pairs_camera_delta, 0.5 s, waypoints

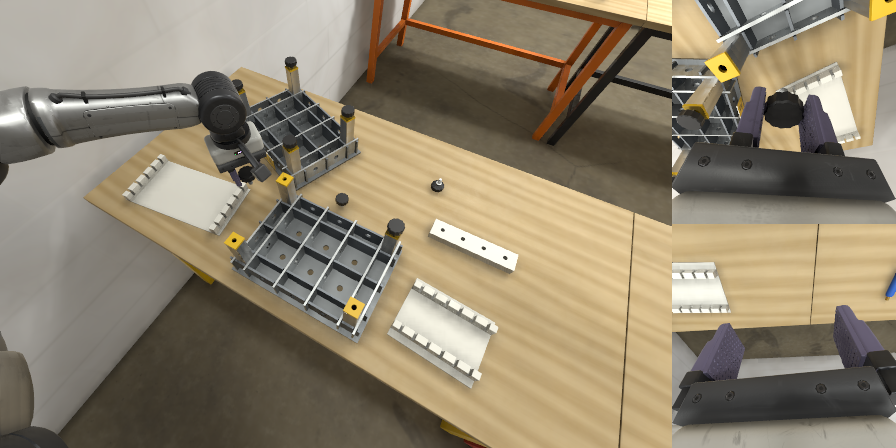R 539 151 370, 0 50 87, 92 34 -19, 94. L -191 -110 622, 0 50 87, -88 40 -24, 37. Base. Head 23 60. Camera 705, 0 -50 -87

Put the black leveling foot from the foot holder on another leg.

R: position x=+0 y=+0 z=+0 | L: position x=-22 y=+85 z=-39 rotation rx=+0.2 ry=-16.1 rz=-28.2 grip=-37 | base forward=+0 left=+0 turn_left=+0.0
